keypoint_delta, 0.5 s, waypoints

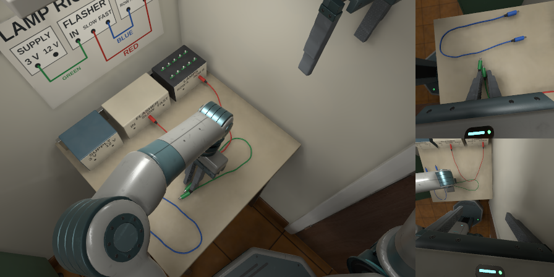R 227 374 362, 0 100 0, 83 0 56, 128. L -43 791 251, -23 94 -25, -73 0 68, 16. Base. Camera 813, 1 90 44, 100 -1 0

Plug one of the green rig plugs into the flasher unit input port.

R501500500495500498502500503 L500509500512501489489501511 B500500500
